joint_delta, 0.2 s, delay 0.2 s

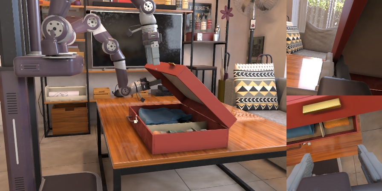R joints 5 13 20 104 1 36 -6, 450 -219 377, 12 0 -99, 0 -100 0, 85. L joints 2 63 66 41 -2 -93 0, 604 205 237, 97 1 23, 1 -100 0, 8. Torso joints 633. Base. Camera 177 -1238 423, 22 96 -18, 98 -22 0

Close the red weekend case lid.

R488577468402491569519497 L504493504507487503505492 B500500500
